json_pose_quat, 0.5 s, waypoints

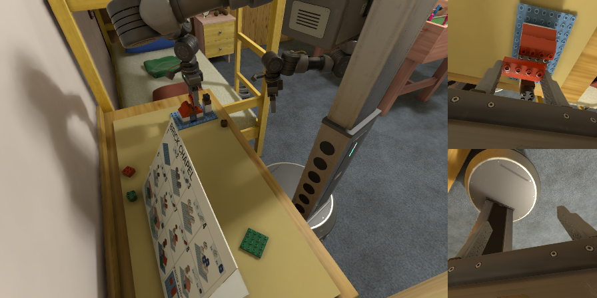R 231 16 21, -11 -14 -98, 67 -74 3, 110. L 370 375 130, -1 0 -100, 96 -28 0, 62. Base. Camera -339 788 665, 54 -43 -72, -64 -77 -1
{"right": {"position": [0.231, 0.016, 0.021], "rotation": [0.044, 0.929, 0.358, -0.079], "gripper": 0.110}, "left": {"position": [0.370, 0.375, 0.130], "rotation": [0.000, -0.800, -0.600, 0.004], "gripper": 0.062}, "base": [0.000, 0.000, 0.000]}

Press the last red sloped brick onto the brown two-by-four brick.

{"left": {"position": [0.391, 0.369, 0.118], "rotation": [-0.002, -0.784, -0.620, 0.000], "gripper": 0.053}}
